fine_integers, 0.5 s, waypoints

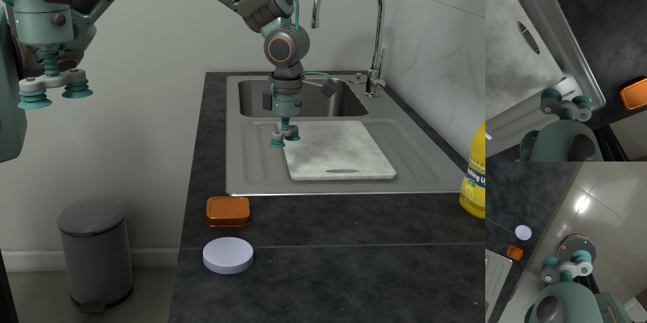R 533 24 1164, 0 0 -100, 0 -100 0, 40. L 455 512 944, 1 1 -100, 0 -100 -1, 40. Camera 1021 -206 1325, -62 66 -42, 73 69 0
53323,2390,116395,31415,9,-12,4000,45527,51210,94377,-31309,-56,-98,4000

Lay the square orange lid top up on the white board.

53323,2397,116391,31424,9,1,4000,47260,36014,92211,-31360,-43,-33,4000
